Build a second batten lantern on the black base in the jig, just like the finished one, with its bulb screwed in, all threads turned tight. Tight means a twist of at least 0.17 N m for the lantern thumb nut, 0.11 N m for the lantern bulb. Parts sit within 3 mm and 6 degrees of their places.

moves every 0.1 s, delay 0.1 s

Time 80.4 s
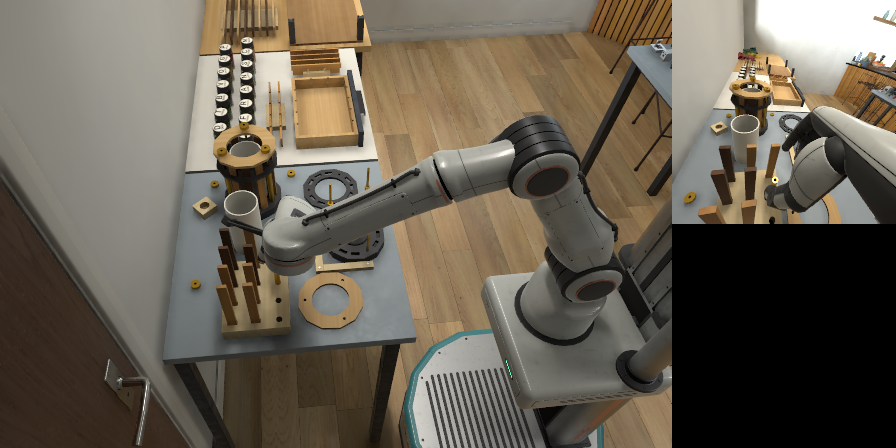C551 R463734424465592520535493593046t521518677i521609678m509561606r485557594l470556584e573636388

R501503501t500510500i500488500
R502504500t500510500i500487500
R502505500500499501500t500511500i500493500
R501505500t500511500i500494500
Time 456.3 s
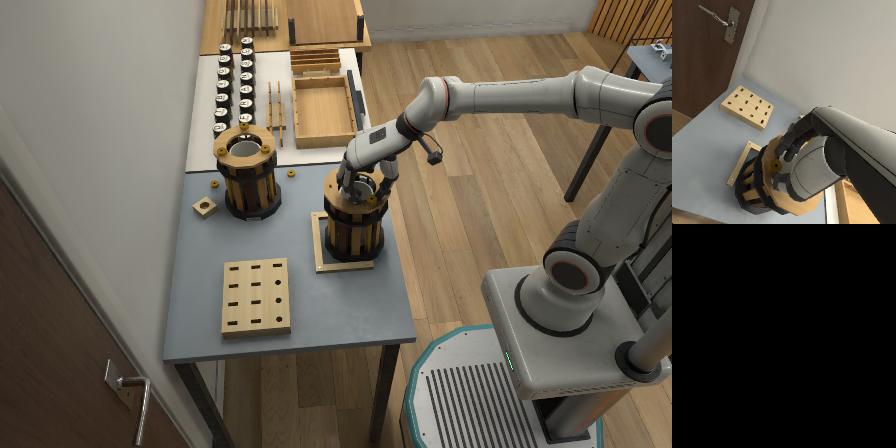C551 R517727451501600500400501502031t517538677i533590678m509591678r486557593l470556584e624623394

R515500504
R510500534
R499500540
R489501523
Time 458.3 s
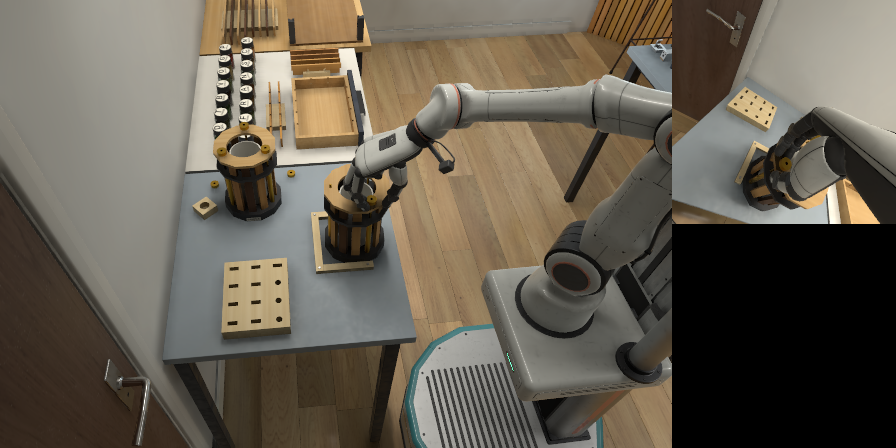C551 R521727451500600501400500502029t521542677i534591678m509594679r486557593l470556584e627623392

R485500495m500499499
R491499468
R497499464m500501500
R499499477
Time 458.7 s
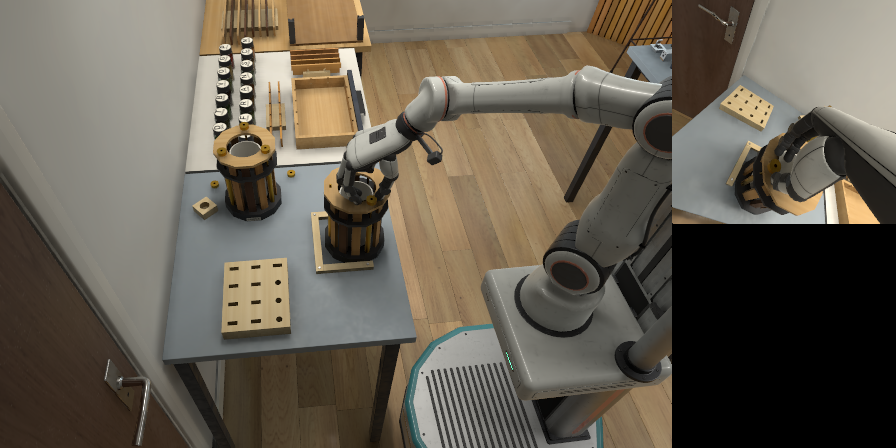C551 R517727451501600501400501502030t518539677i533590678m509590677r486557593l470556584e624623394

hold
hold
hold
hold
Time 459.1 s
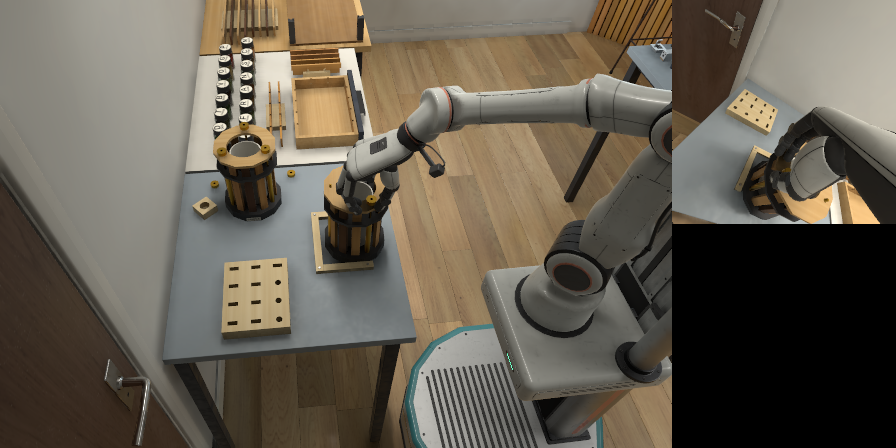C551 R517727445501600501400501502027t521542677i533590678m509591678r486557593l470556584e627623392

R509500498
R517500501
R515500521
R506500540
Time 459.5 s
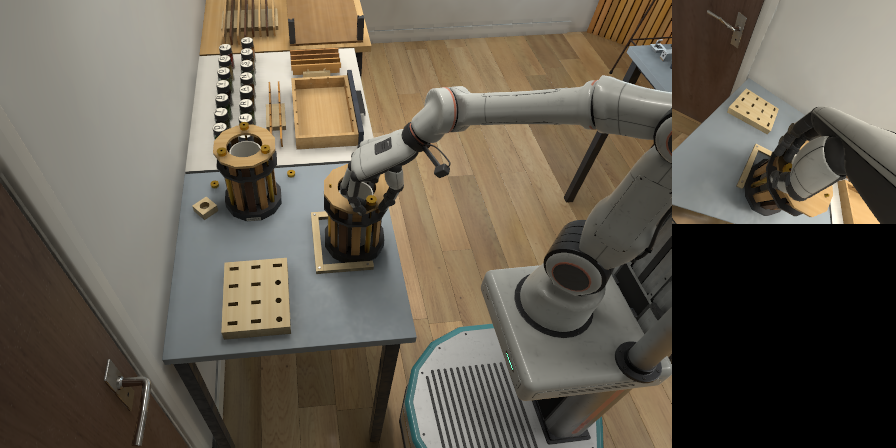C551 R520727446501600501400501502027t521542677i533590678m509591678r486557593l470556584e629623391

R493501533m499494499
R485500510i499496499
R487499479m500499500
R495499461
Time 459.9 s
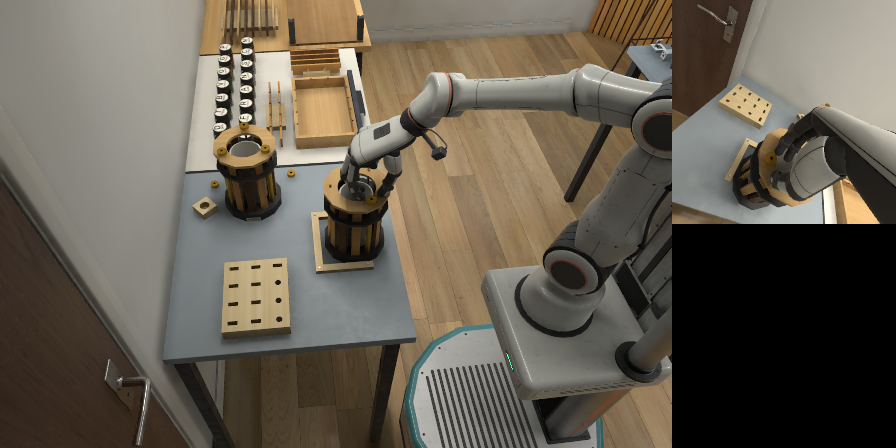C551 R518727456501600500400501502027t521542677i534591678m509590678r486557593l470556584e622623396

R508499468m500501500
R515500488t503504499
R513500520
R505500541
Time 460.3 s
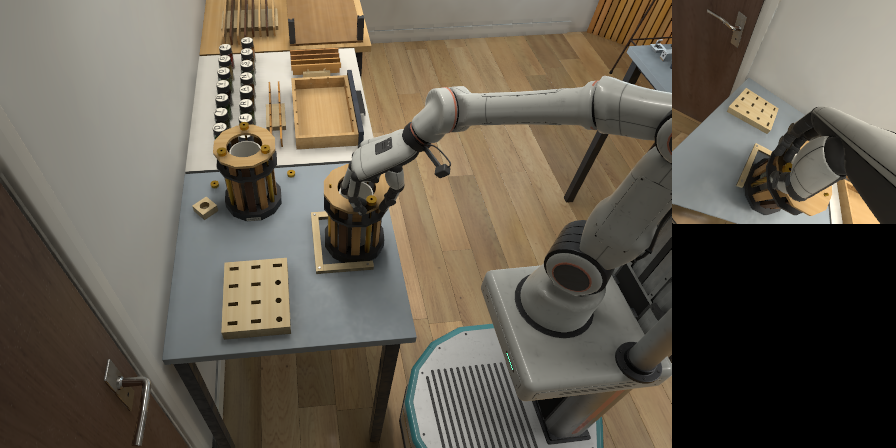C551 R520727445501600501400501502028t521542677i534590678m509591678r486557593l470556584e629623390

R494501534m500494498
R485501510m500498499
R487500478
R495499461
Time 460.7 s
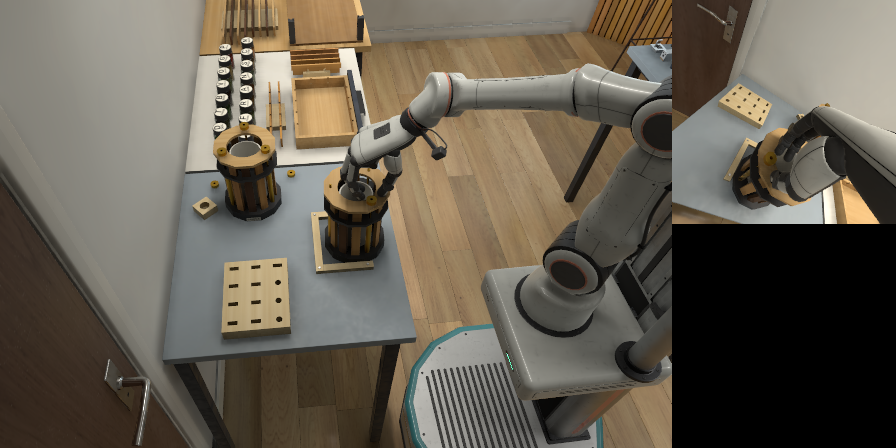C551 R518727456501600500400501502027t522543676i534591678m509590678r486557593l470556584e622623396

R508498467
R516499489
R514500520t501505499i500498500m500498500r500500499l500500499
R505500541t500500501i500500501m500499500r500500501l500500501
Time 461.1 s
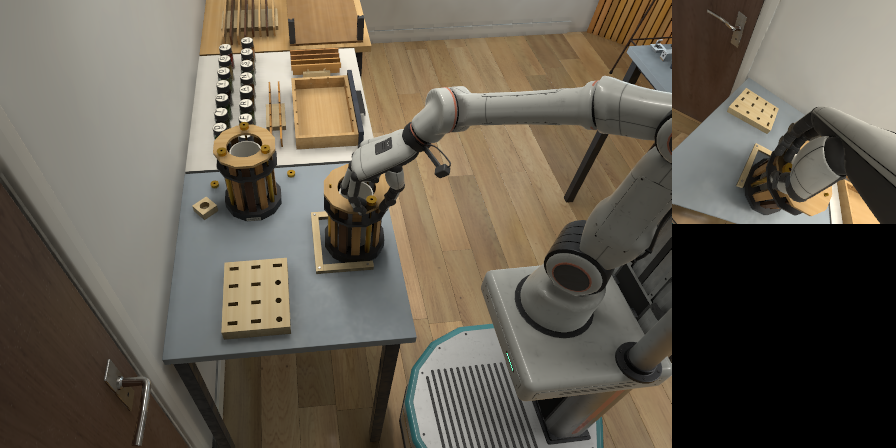C551 R520727445501600501400501502028t521542676i534591678m509591678r486557593l470556584e629623390

R493501534t500499500i500501500
R485501510500500499500i499496499r500500501
R488500479
R496499461
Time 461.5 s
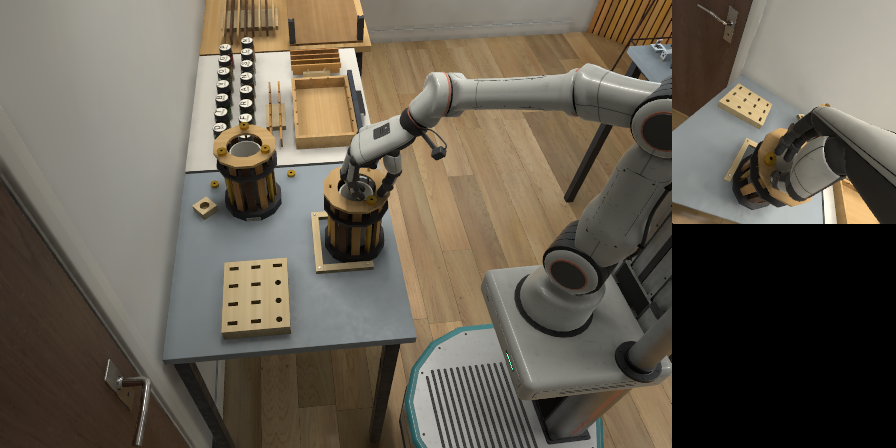C551 R518727456501600500400501502027t522542676i534591678m509590678r486557594l470556585e622623396

R508499467i500501500
R515499488t503504500
R513500520
R506500541t500501500
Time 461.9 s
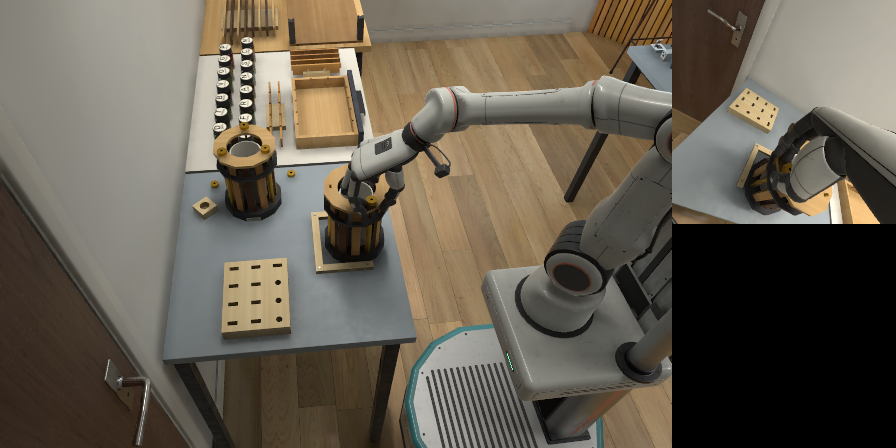C551 R520727445501600501400501502028t521542676i534590678m509591678r486557594l470556585e629623391

R494501534
R485501510
R487500479i500498500
R495499461
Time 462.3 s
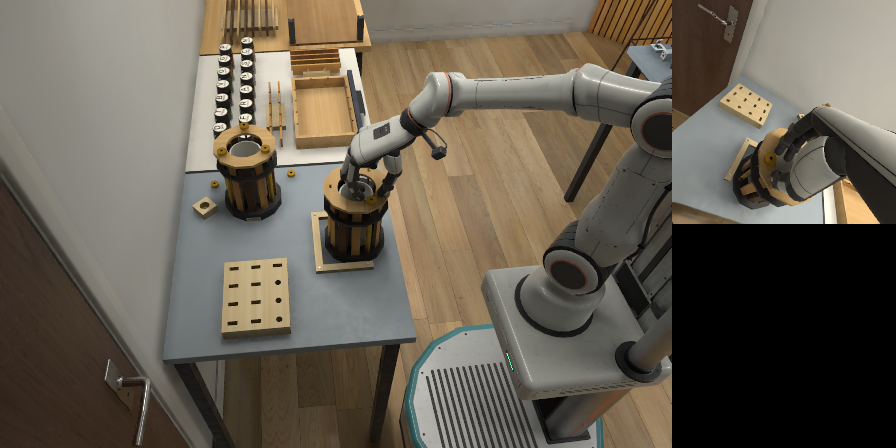C551 R518727456501600500400501502027t522543676i534591678m509591678r486557594l470556585e622623396

R508499467
R516500488
R513500520
R505500541
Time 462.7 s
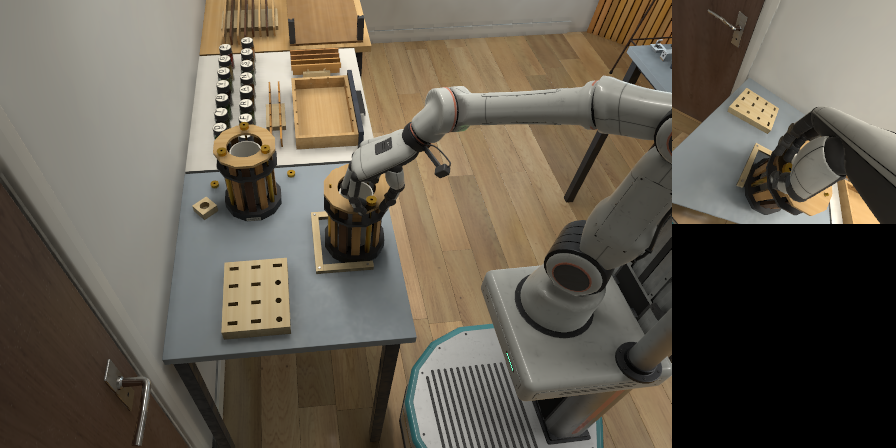C551 R520727445501600501400501502028t521542676i534591678m509591678r486557594l470556585e629623390

R494501534
R485500509
R487499479i499497499
R496499462
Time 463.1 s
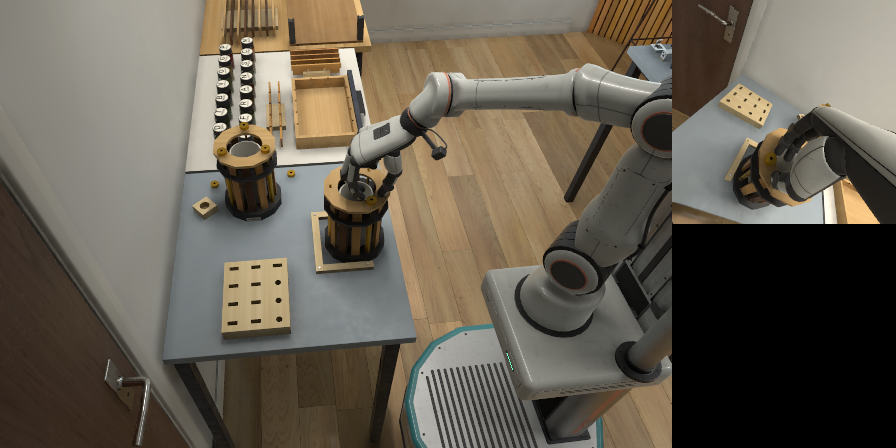C551 R518727456501600500400501502027t521542676i534591678m509591678r486557594l470556585e622623396

R508499467
R515500488t504504500i500501500
R513500520t501501500
R505500541
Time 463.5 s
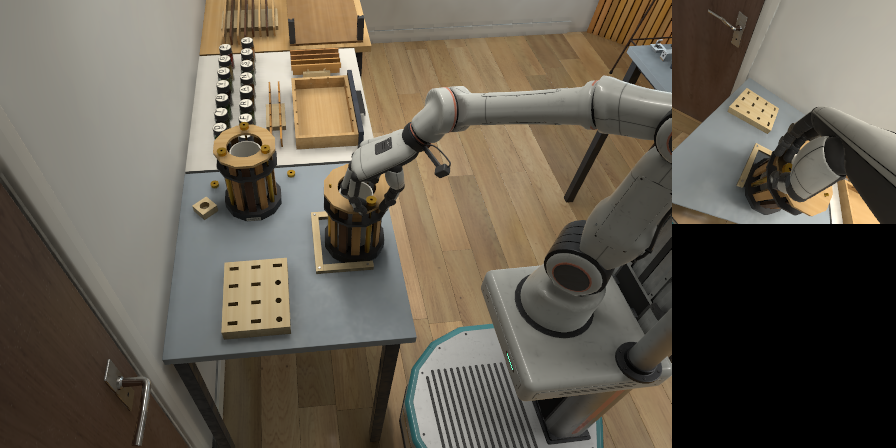C551 R520727445501600501400501502027t521542676i533589678m509591678r486557594l470556585e629623391

R493501533
R485500509
R487499479
R494499462t499500500
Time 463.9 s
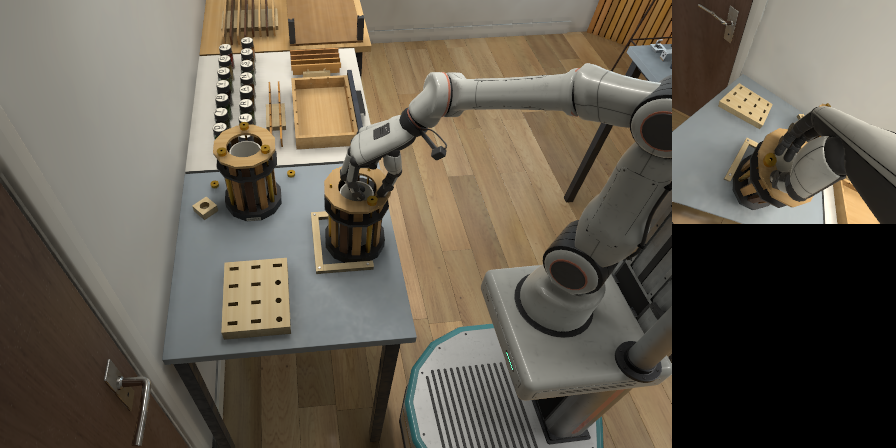C551 R518727456501600500400501502027t522543677i533591678m509591678r486557594l470556585e622623396

R499499468
Rt506506499
R499500498
Rt501500500
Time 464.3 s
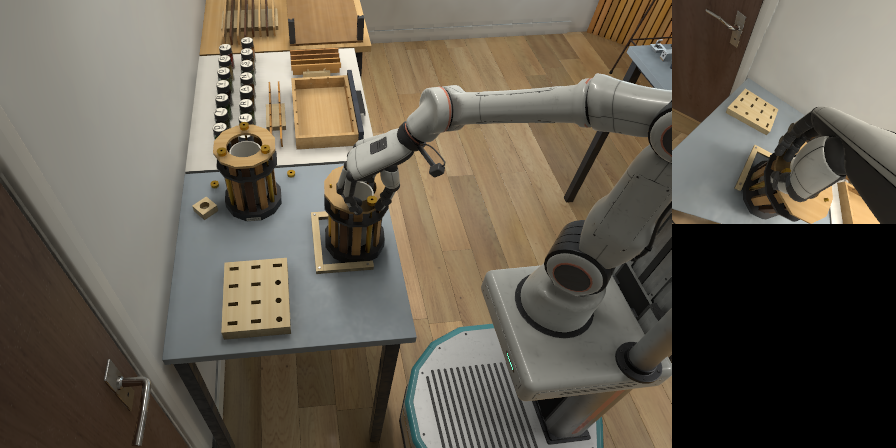C551 R517727446501600501400501502027t521542677i533591678m509591678r486557594l470556585e627623393

R502500499
R510500498
R517499501
R514499521
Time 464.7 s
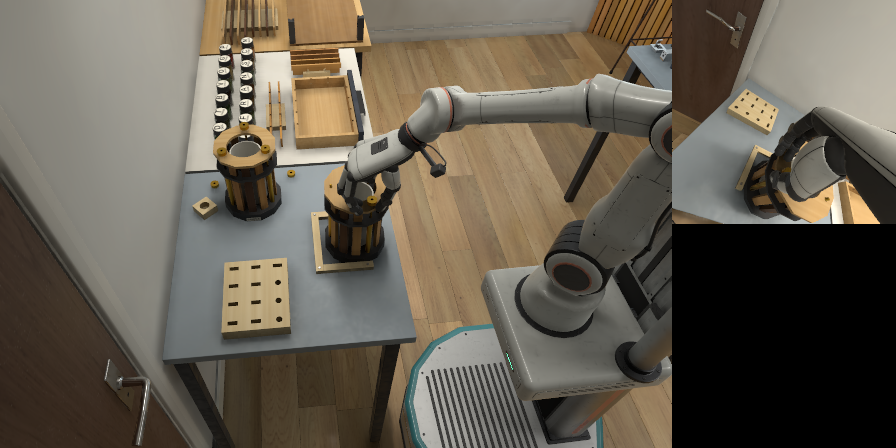C551 R518727445501600501400501502027t522542676i533591678m509591678r486557594l470556585e628623392

R505500540
R497501532
R493501507
R495500488501500501500
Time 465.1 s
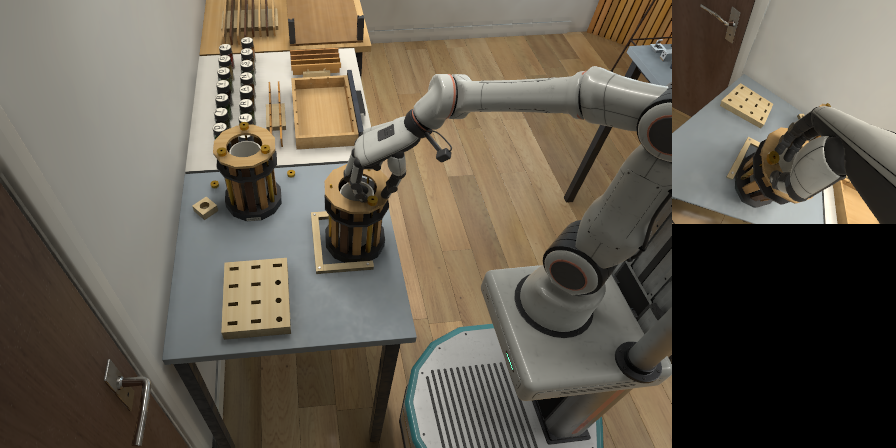C551 R521727456501600500400501502028t522542676i534592678m509591678r486557594l470556585e623623395

R499500482501500502500
R501500487
hold
hold
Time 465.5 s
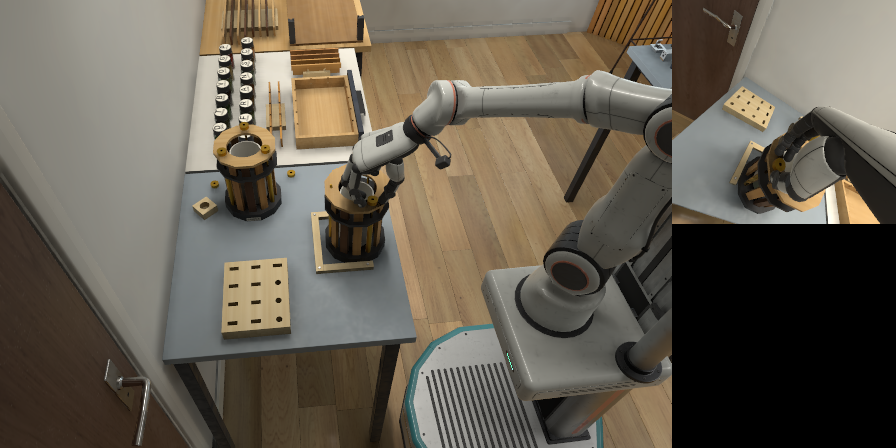C551 R520727451499600501400499502027t521542676i533591678m509591678r486557594l470556585e626623393

R500500500
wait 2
R501500500500499500500
R501499500500498501500t500502500i500498500m500497500
R501499500t500504500i500496500m500495500
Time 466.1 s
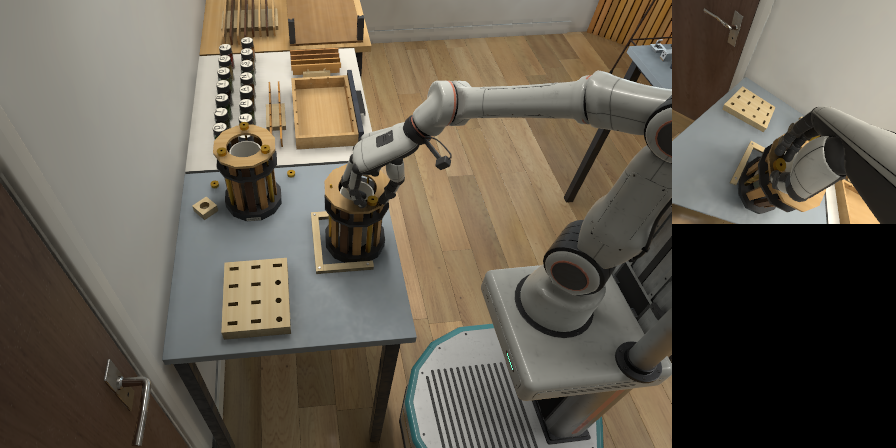C551 R520727451499600501400499501027t522542676i533591678m509591678r486557594l470556585e626623393

Ri500496500
Rt500504500i500496500m500495500
Rt500499500i500496500m500495500
Ri500496500m500495500
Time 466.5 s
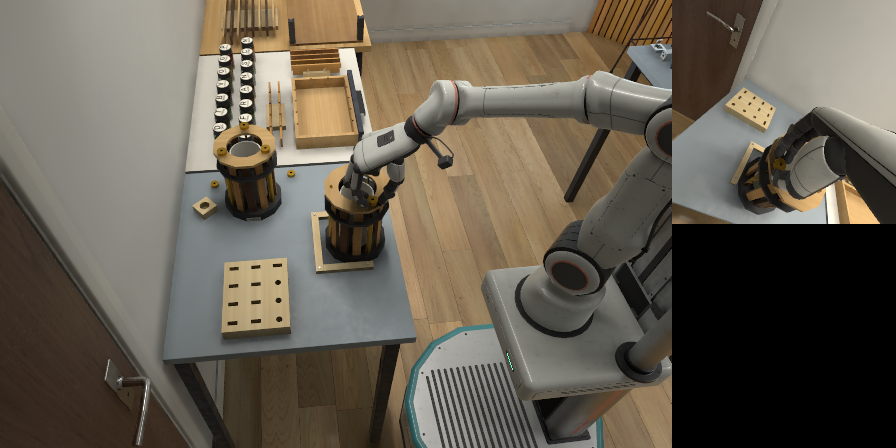C551 R520727451499600501400499500020t522545677i533587678m509586678r486557594l470556585e626623393

Ri500495500m500500499
Rt500509498i499497499m500496498r500500499l501500499
Rt502523493i498491496m499490495r500500496l501500496
R501500500t503534488i497486494m499484493
Rt503526491i498488495m499487494r500500496l501501496
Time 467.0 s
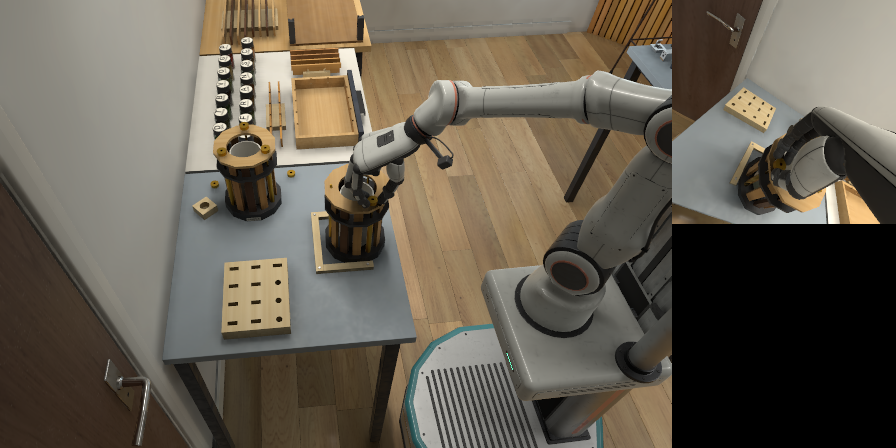C551 R520727451499600501400499500015t521547676i533583678m509583678r486557592l470556583e626623393

Rt503528490i498487495m499486493r500500496l501501496
Rt503531488i497485494m499484492r500500496
Rt504535486i497484494m499482492r500501496l500501497
Rr500501496l500501497
